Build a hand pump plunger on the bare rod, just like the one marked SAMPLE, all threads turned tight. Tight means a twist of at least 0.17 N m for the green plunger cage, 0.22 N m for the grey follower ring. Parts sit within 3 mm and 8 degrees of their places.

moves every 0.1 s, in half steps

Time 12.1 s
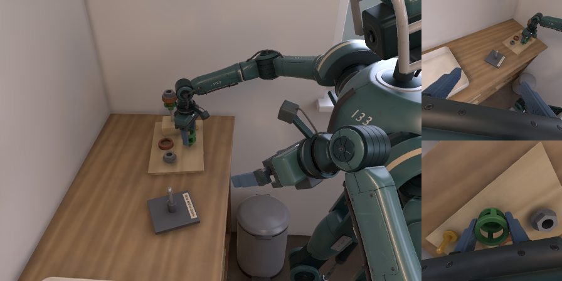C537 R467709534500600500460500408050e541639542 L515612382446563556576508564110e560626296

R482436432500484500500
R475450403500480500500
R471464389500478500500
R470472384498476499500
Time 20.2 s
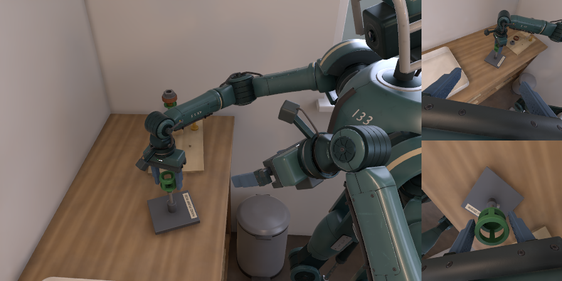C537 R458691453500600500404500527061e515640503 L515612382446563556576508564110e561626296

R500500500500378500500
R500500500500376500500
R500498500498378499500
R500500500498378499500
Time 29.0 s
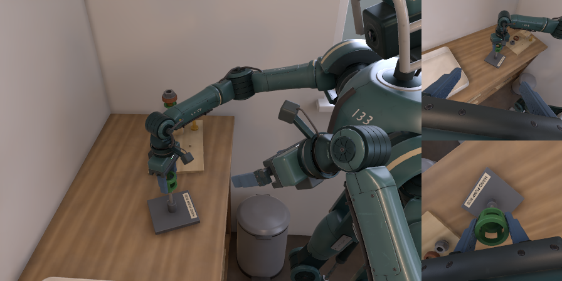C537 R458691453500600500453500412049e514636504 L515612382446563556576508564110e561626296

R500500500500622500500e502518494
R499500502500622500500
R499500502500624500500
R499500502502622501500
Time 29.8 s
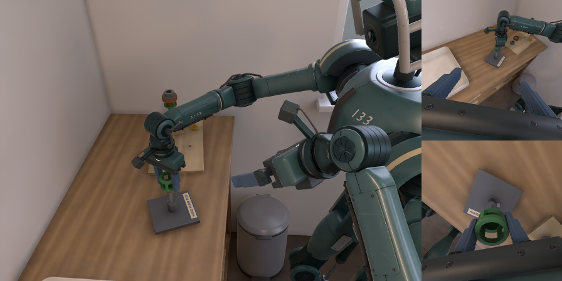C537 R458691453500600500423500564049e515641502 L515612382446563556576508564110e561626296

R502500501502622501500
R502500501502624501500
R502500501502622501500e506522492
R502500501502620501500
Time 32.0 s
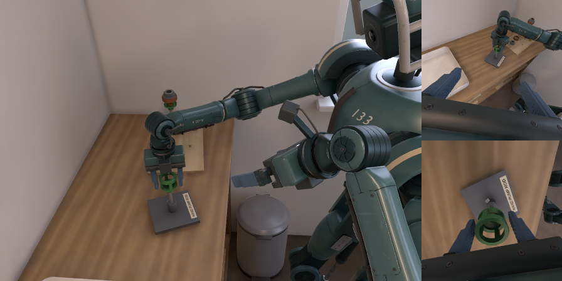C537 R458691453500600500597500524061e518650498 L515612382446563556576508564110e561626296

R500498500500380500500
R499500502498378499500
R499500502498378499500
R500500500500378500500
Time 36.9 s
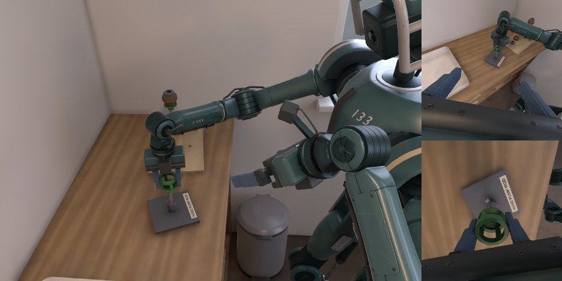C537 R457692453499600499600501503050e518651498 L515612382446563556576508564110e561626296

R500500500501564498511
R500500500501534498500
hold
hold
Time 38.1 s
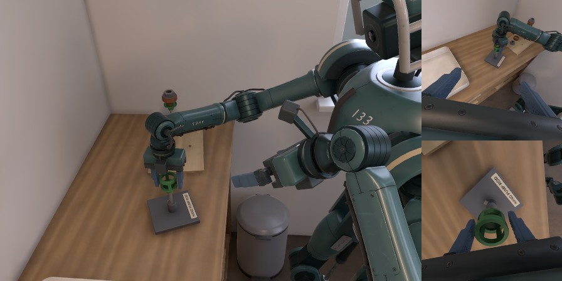C537 R458692453500600500598500482061e518652496 L515612382446563556576508564110e561626296

R500500500500468500500
R500500500500432500500
R498500499500404500500
R500500500498388499500
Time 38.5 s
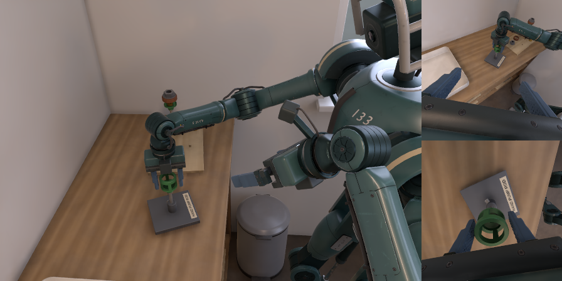C537 R458692453500600500597500524061e517650498 L515612382446563556576508564110e561626296

R500500500498380499500
R500500500498378499500
R500500500500378500500
R500500500500378500500
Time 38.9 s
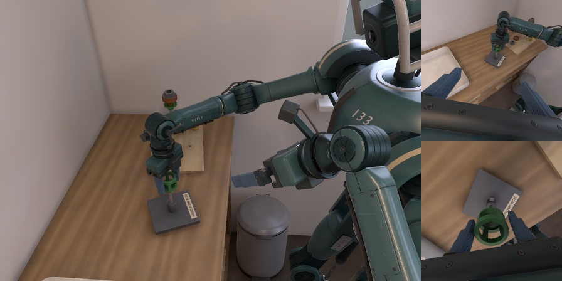C537 R458692453500600500543500590061e516646500 L515612382446563556576508564110e561626296

R500500500498378499500
R500500500498378499500
R500500500498378499500e498492503
R500500500498378499500
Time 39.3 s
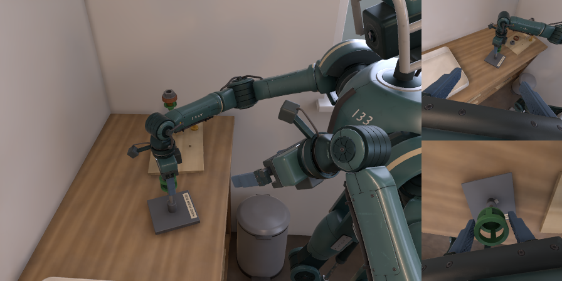C537 R458692453500600500457500590061e515643502 L515612382446563556576508564110e561626296

R500500500498378499500
R500500500500378500500
R500500500500380500500
R500500500498378499500
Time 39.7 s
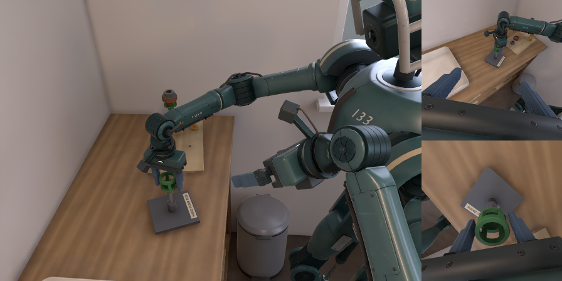C537 R458692453500600500406500535061e515640503 L515612382446563556576508564110e561626296

R500498500498378499500
R500498500498378499500
R500500500500378500500
R500500500500376500500
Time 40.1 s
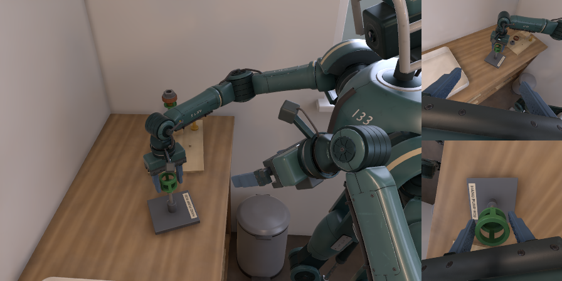C537 R458692453500600500420500440061e514637504 L515612382446563556576508564110e561626296

R500500500498378499500
R500500500498382499500e498500499
R500500500500406500500
R500500500500436500481
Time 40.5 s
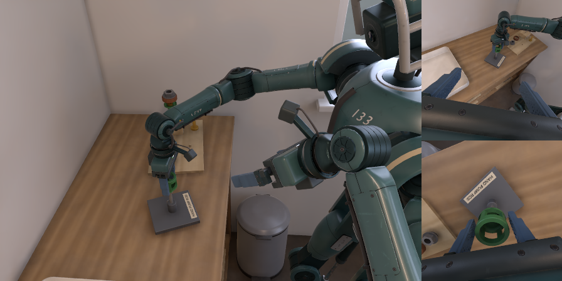C537 R458692453500600500489500401061e514636504 L515612382446563556576508564110e561626296

R500500500500468500500
hold
R500500500500498500500
hold
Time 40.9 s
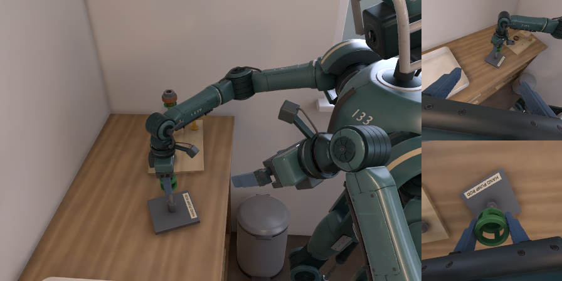C537 R458692453500600500504500400050e514636504 L515612382446563556576508564110e561626296

hold
R500500500500532500500
R500500500500566500500
R500500500500594500500
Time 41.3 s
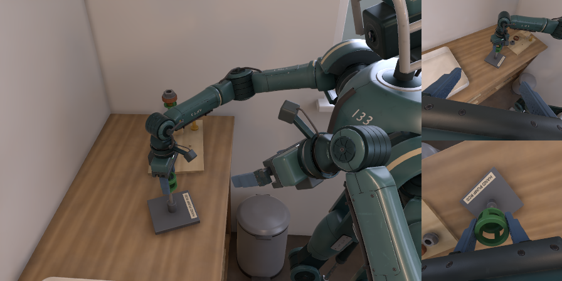C537 R458692453500600500473500404050e514636504 L515612382446563556576508564110e561626296

R500500500500610500500
R500500503500618500500
R500500503502618501500
R500500503502618501500
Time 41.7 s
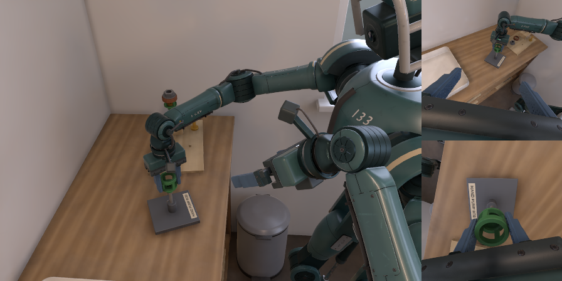C537 R458692453500600500410500457050e514638504 L515612382446563556576508564110e561626296

R500500503500622500500
R500500503500620500500
R500500503502620501500
R502500501503620500500
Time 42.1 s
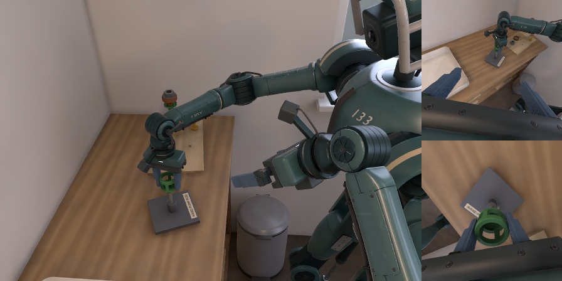C537 R457692453500600499409500542050e515640503 L515612382446563556576508564110e561626296

R503500502503620500500e505518494
R503500502502618501500
R503500502502618501500
R503500502503620500500
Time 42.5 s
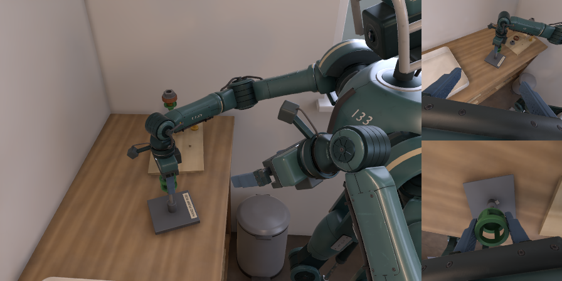C537 R457692453499600499474500596050e516643502 L515612382446563556576508564110e561626296

R503500502501620498500
R503500502501620498500
R504500501503620500500
R504500501503618500500
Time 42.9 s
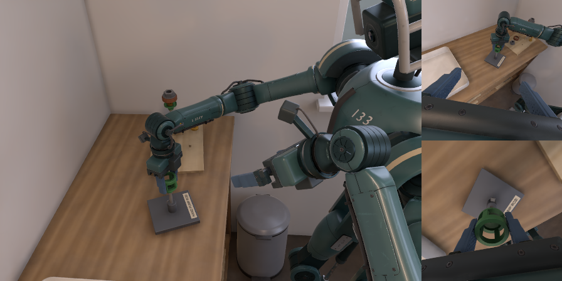C537 R457692453500600499548501588050e516646501 L515612382446563556576508564110e561626296

R503500500501618498500e506520487
R503500500501620498500
R503500500501614498500
R503500500500592500500
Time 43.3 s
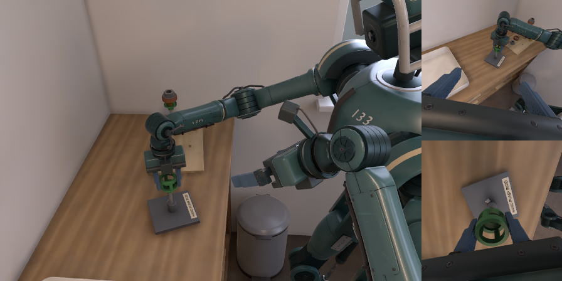C537 R457692453500600500599500513050e517650498 L515612382446563556576508564110e561626296

R503500500500564500500
R503500500500544500500
R503500500500530500500
R503500500500516500500
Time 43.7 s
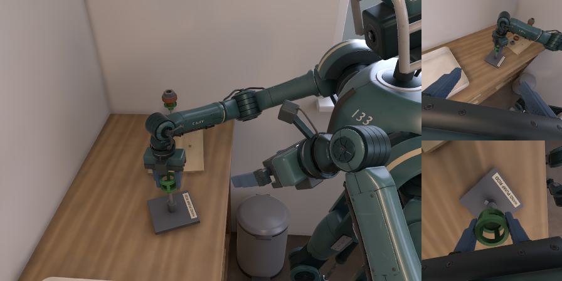C537 R458692453500600500599500483050e518651497 L515612382446563556576508564110e561626296

hold
hold
R503500500500514500500
R503500500500526500500
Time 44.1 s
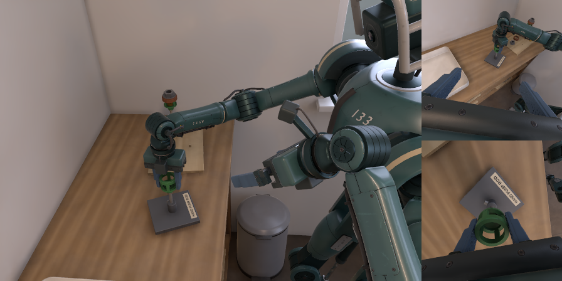C537 R458692453500600500597500476050e518651497 L515612382446563556576508564110e561626296

R503500500501526498500
R503500500501522498500
R502500501500514500500
hold
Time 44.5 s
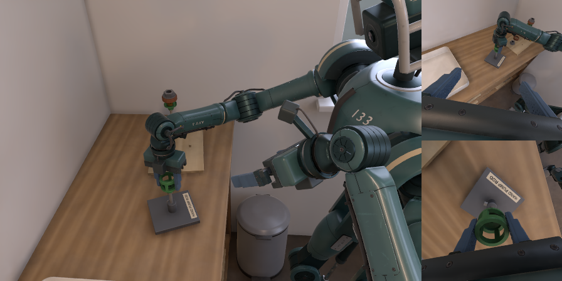C537 R458692453500600500593500464050e518652496 L515612382446563556576508564110e561626296

hold
R503500500500502500514
hold
R500500500
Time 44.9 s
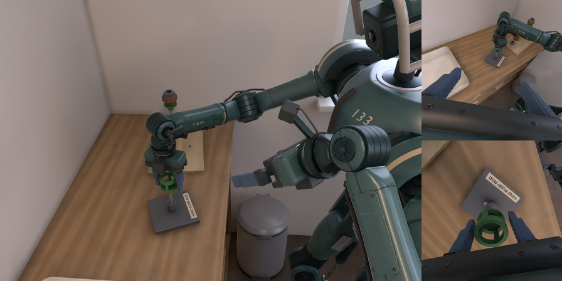C537 R458692453500600500593500463064e518652497 L515612382446563556576508564110e561626296

hold
hold
hold
R500474500500492500500
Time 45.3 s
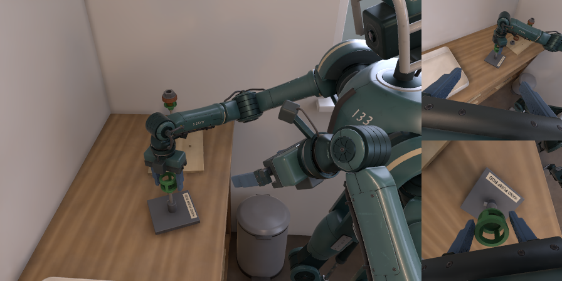C537 R458692453500600500593500464064e518652497 L515612382446563556576508564110e561626296

R499448504500482500500
R496436530503470502500
R493444561506462505500e495454557
R489472594507462508500e508458583
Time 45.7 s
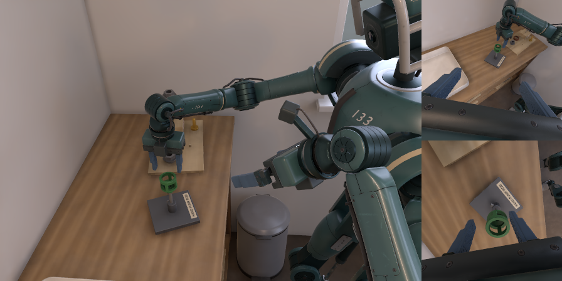C537 R457680462496600502599504486064e517645503 L515612382446563556576508564110e561626296

R489502614508464509476e524478588
R489520622511464509500
R489522622511464509500
R494520620511464509500
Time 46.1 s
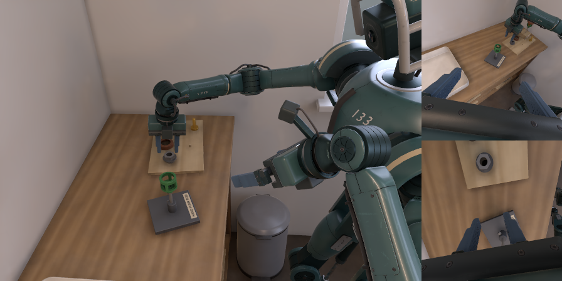C537 R454683487488599508599511513040e523642520 L515612382446563556576508564110e561626296

R497520623514464508500
R504520621515464507500
R509518620515466507500
R518518619517466508500
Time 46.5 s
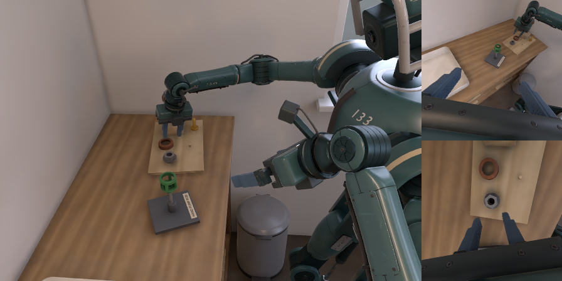C537 R455688513480597514591513539040e533641534 L515612382446563556576508564110e561626296

R523520621517464508500
R529518618516464505500
R533518616517466504500
R537518614519466505500
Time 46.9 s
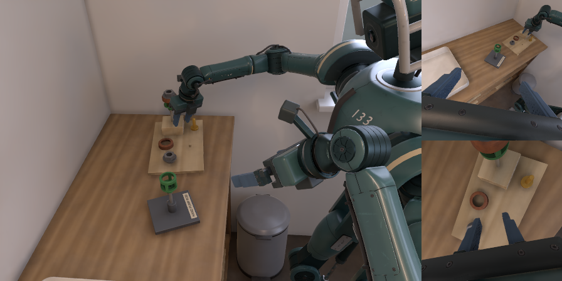C537 R462692538471594520578510562040e548638547 L515612382446563556576508564110e561626296

R540520614519468505500
R539520608519468505500
R533522596519470502500
R523522570514476501500
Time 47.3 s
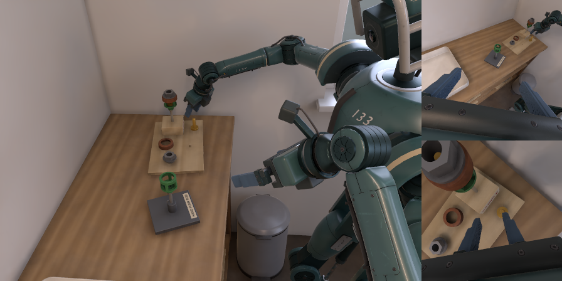C537 R469696560464590525561503579040e562633555 L515612382446563556576508564110e561626296

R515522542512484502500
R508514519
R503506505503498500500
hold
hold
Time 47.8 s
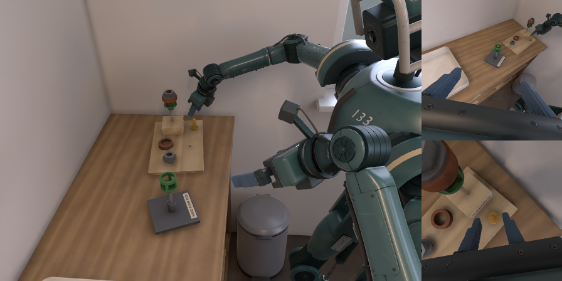C537 R471699563462588527557500582040e565633556 L515612382446563556576508564110e561626296

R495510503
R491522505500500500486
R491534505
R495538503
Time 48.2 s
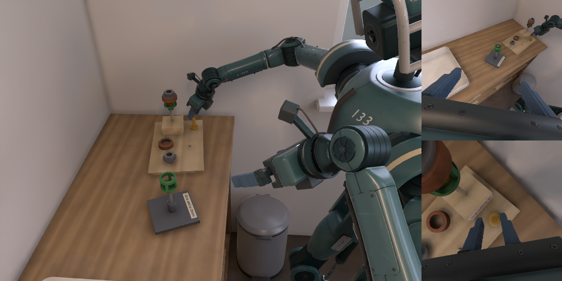C537 R469704564462588527557500582027e563635555 L515612382446563556576508564110e561626296

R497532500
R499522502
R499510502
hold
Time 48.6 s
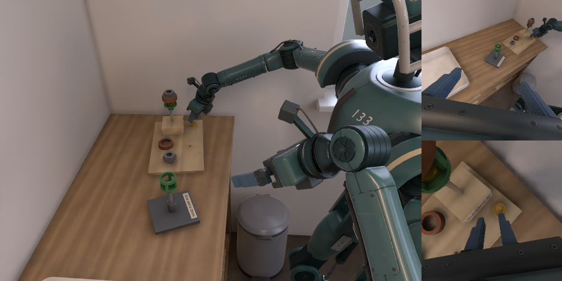C537 R469708565462588527557500582026e562637554 L515612382446563556576508564110e560626296

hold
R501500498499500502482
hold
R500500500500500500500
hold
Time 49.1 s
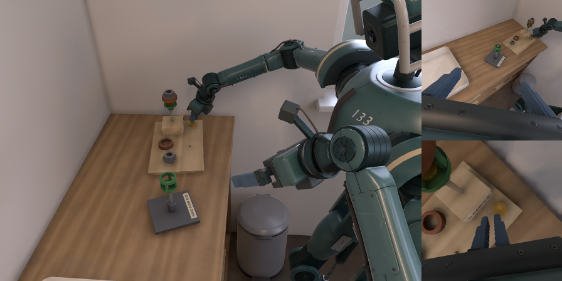C537 R469708564461588527557500582006e562637554 L515612382446563556576508564110e560626296

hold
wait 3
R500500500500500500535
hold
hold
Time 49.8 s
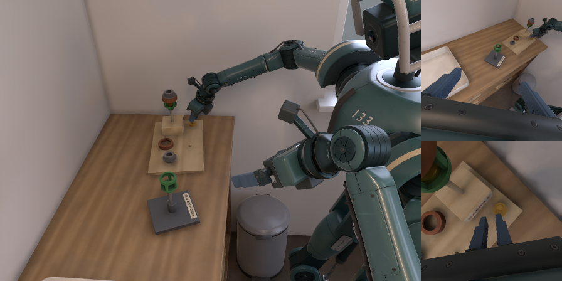C537 R469708564461588527557500582020e562637554 L515612382446563556576508564110e561626296

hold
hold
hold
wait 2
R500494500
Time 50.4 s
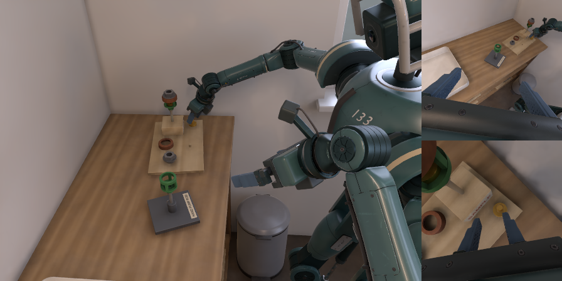C537 R469708564461588527557500582040e562637554 L515612382446563556576508564110e561626296

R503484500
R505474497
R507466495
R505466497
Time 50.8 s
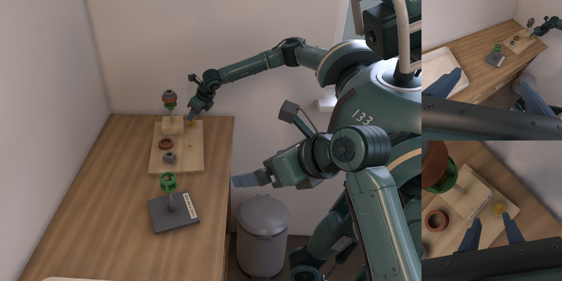C537 R470703564461588527557500582040e564635555 L515612382446563556576508564110e560626296

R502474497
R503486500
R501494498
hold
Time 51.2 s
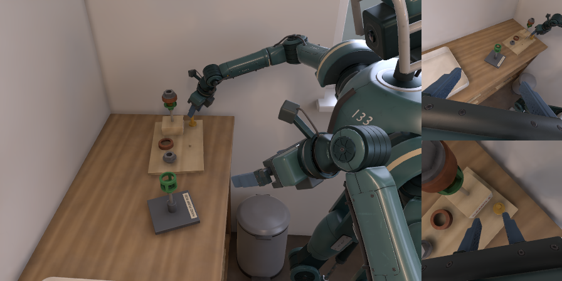C537 R470699563461588527557500582040e565633555 L515612382446563556576508564110e560626296

hold
hold
R494502511
R488504524
